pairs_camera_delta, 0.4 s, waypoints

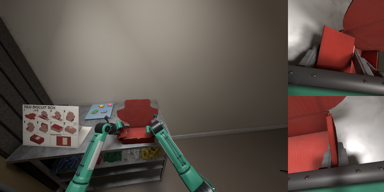R 66 283 798, -5 40 92, 100 -4 7, 9. L -159 254 769, 45 26 85, 79 -56 -25, 73. Base. Camera 1544, 0 -85 -52

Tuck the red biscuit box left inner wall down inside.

R: position x=-1 y=+7 z=+4 rotation rx=+1.3 ry=-0.9 rz=+0.0 grip=-2 | L: position x=+4 y=+13 z=+8 rotation rx=-1.4 ry=-7.9 rz=+13.8 grip=-14 | base forward=+0 left=+0 turn_left=+0.0
